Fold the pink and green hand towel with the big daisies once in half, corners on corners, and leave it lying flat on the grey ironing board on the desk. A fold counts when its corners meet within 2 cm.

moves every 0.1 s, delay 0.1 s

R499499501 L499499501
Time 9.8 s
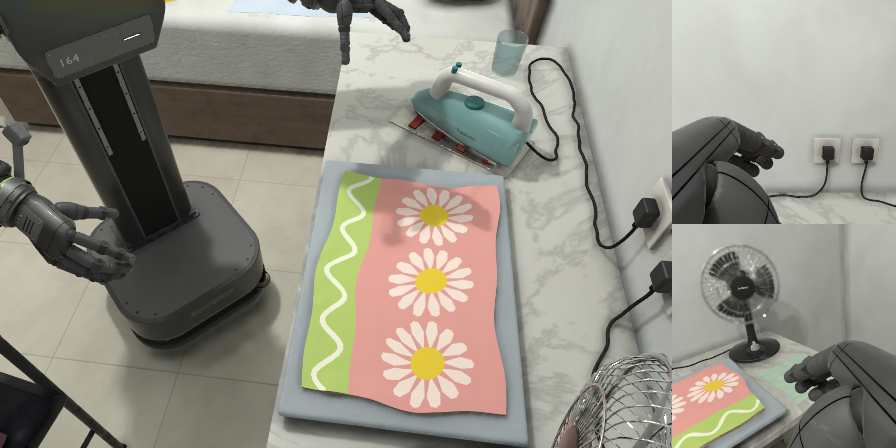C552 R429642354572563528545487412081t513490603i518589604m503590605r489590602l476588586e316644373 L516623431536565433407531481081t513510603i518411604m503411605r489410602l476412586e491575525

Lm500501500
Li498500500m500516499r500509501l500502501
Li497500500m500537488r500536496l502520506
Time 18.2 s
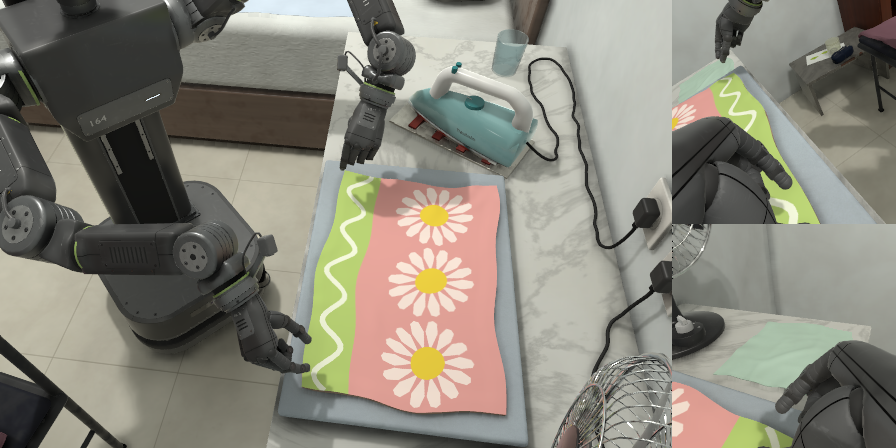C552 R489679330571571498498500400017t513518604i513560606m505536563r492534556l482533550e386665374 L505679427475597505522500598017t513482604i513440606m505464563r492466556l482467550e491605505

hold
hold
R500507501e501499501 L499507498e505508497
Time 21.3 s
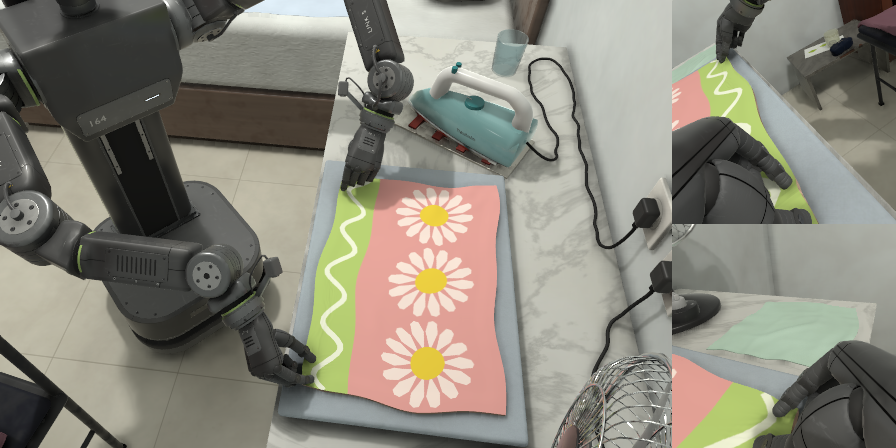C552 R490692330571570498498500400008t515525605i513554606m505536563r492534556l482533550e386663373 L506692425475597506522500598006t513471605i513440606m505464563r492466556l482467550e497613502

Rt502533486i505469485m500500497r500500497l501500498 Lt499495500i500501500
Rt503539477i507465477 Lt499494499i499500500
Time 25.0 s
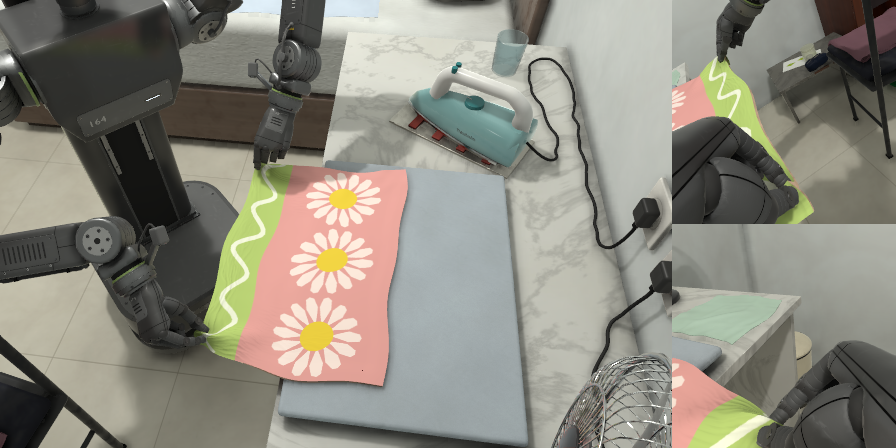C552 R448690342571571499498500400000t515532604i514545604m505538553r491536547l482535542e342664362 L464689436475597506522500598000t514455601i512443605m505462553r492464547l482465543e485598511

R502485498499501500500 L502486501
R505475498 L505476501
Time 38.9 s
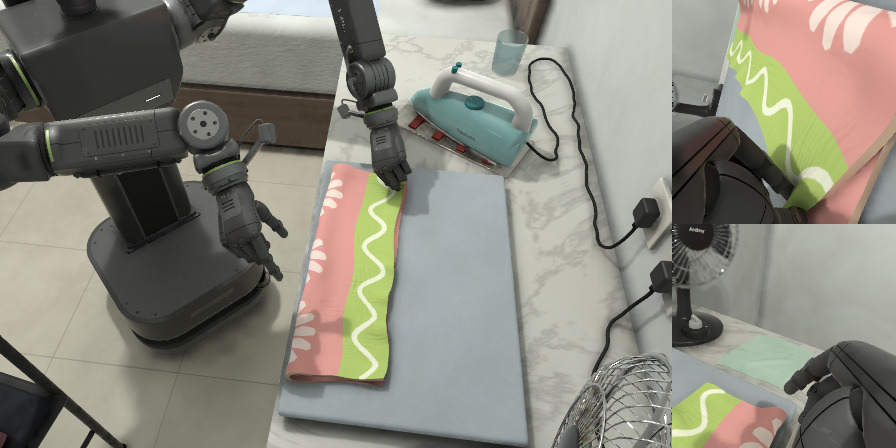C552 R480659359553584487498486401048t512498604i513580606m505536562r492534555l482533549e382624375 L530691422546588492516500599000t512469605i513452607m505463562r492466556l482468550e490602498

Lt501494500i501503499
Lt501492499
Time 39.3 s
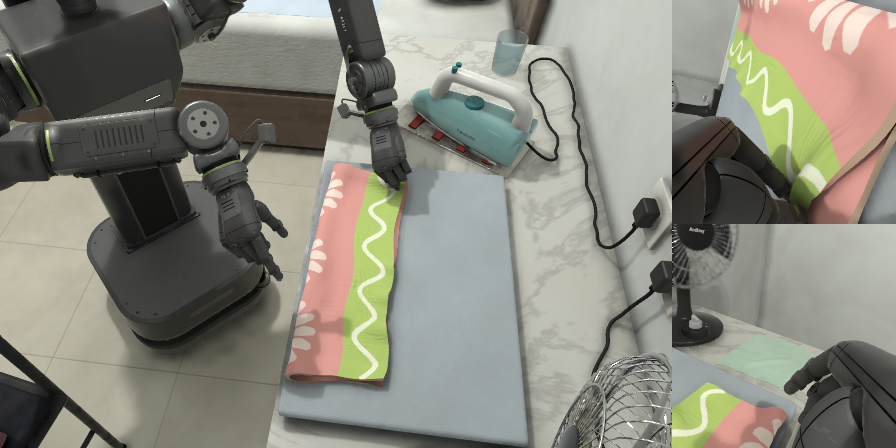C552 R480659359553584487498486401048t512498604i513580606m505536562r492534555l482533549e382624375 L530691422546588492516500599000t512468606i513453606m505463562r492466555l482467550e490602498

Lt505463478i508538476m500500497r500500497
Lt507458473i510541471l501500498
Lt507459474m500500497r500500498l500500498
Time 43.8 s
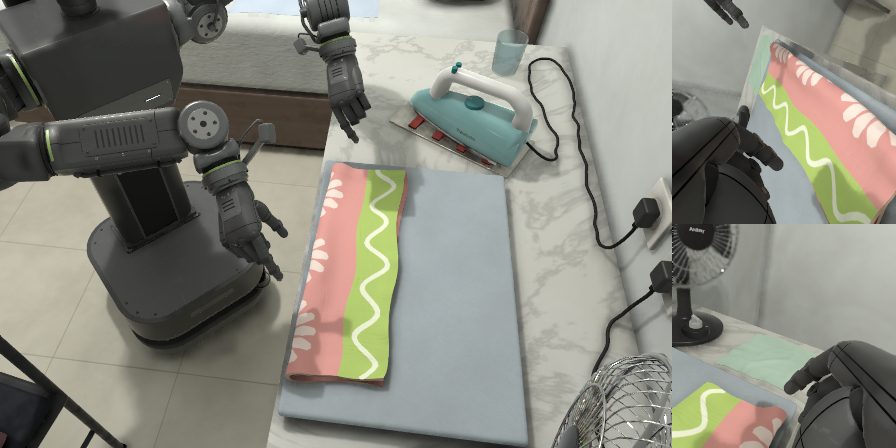C552 R480659359553584487498486401048t512498604i513580606m505536562r492534555l482533549e382624375 L506662435547588492516500599048t512502604i512419605m505464562r491466556l482467550e467586521

L475499509e493501514
L487500504e499502506
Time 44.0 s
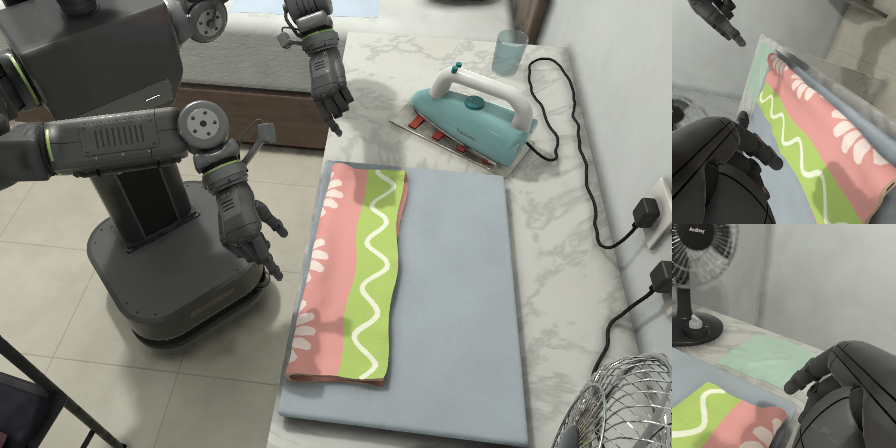C552 R480659359553584487498486401048t512498604i513580606m505536562r492534555l482533549e382624375 L501662437547588492516500599048t512502604i512419605m505464562r491466556l482467550e465585524

Le502502502
hold
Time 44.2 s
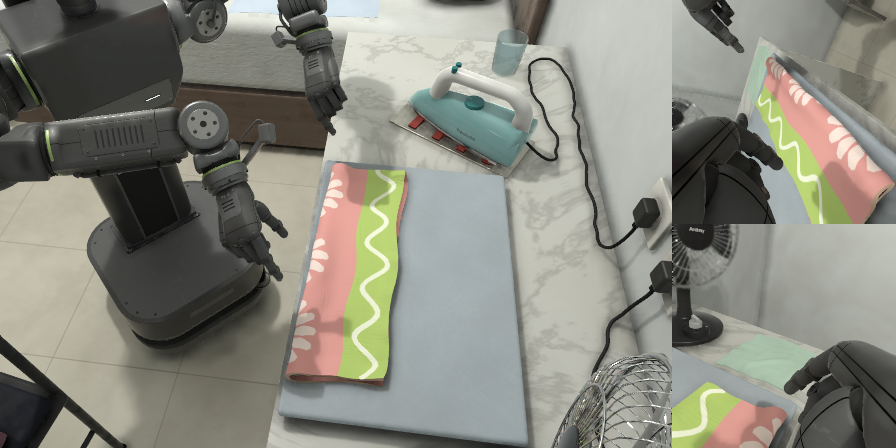C552 R480659359553584487498486401048t512498604i513580606m505536562r492534555l482533549e382624375 L500662437546588492516500599048t512503604i512419605m505464562r491466556l482467550e465586525

hold
hold
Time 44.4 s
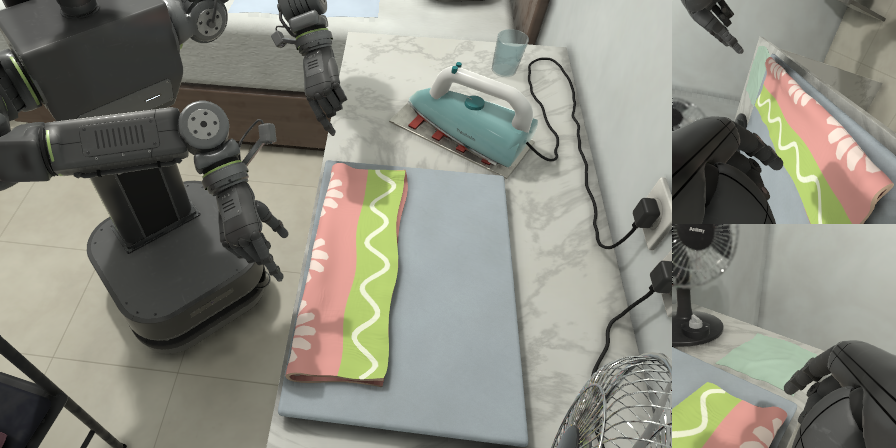C552 R480659359553584487498486401048t512498604i513580606m505536562r492534555l482533549e382624375 L500662437546588492516500599048t512502604i512419605m505464562r491466556l482467550e465586525

hold
hold
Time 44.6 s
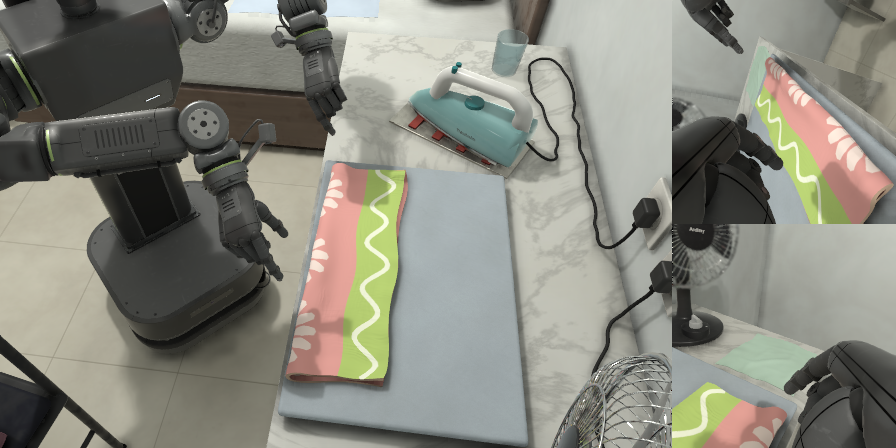C552 R480659359553584487498486401048t512498604i513580606m505536562r492534555l482533549e382624375 L500662437546588492516500599048t512502604i512419605m505464562r491466556l482467550e465586525

hold
hold
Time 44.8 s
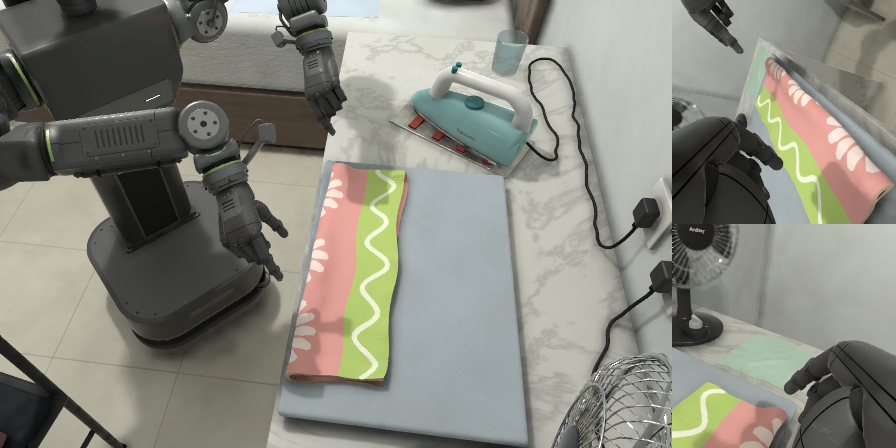C552 R480659359553584487498486401048t512498604i513580606m505536562r492534555l482533549e382624375 L500662437546588492516500599048t512502604i512419605m505464562r491466556l482467550e465586525

hold
hold
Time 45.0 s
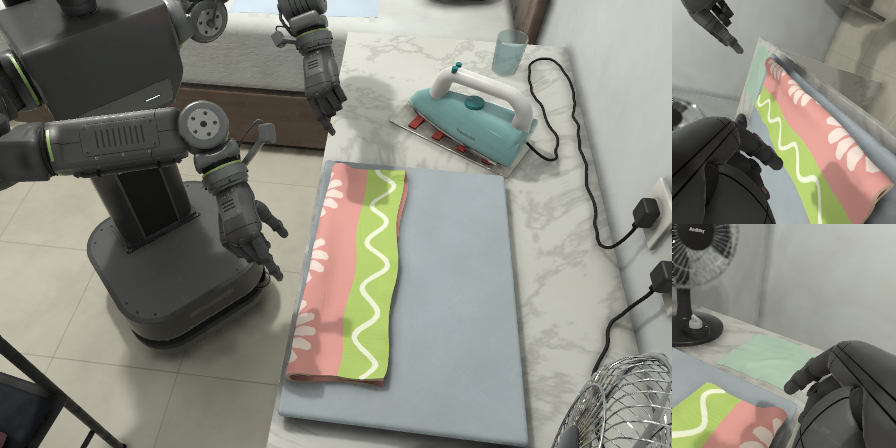C552 R480659359553584487498486401048t512498604i513580606m505536562r492534555l482533549e382624375 L500662437546588492516500599048t512502604i512419605m505464562r491466556l482467550e465586525

done
